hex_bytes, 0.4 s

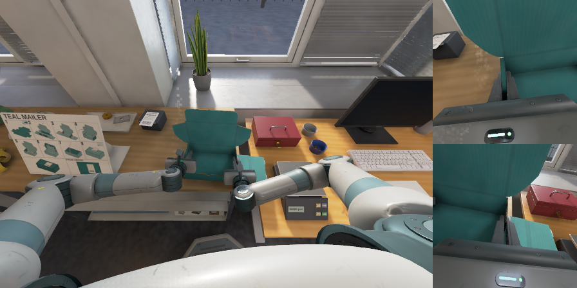R 98 648 406, 0 45 89, 100 0 0, 6. L -143 651 450, 6 55 83, 100 1 -8, 9. Base. Head -9 52. Camera 681, 0 79 62, 100 0 0

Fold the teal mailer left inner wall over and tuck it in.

85778B7CC7495D4881A388357FF7E2800800800F75800800800800800
